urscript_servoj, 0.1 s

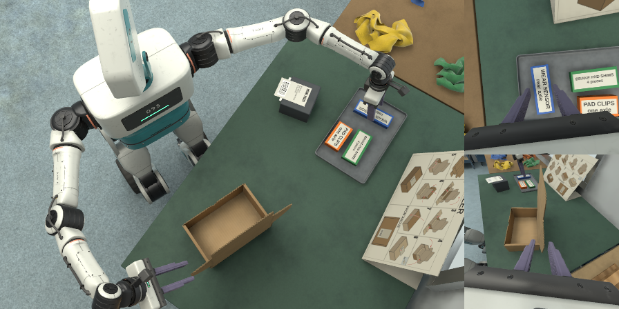R joints 96 29 -58 43 109 -99 -57, 617 -170 1027, 9 69 -72, 99 -15 -2, 34. L joints 112 72 -111 54 94 -82 6, 478 676 842, 19 9 -98, 43 -90 0, 59. Torso joints 217. Base. Camera 793 -111 2346, -28 17 -94, 54 84 -1
servoj([1.6785, 0.5087, -1.0134, 0.7576, 1.9022, -1.7201, -0.9996]) # right
rq_move(187) # right
servoj([1.9487, 1.2649, -1.9406, 0.9340, 1.6428, -1.4232, 0.0990]) # left
rq_move(137) # left
set_torso([0.217])
set_base([0.000, 0.000, 0.0000])

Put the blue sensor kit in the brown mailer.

servoj([1.9020, 1.2749, -1.9382, 0.9456, 1.6558, -1.3786, 0.1020]) # left
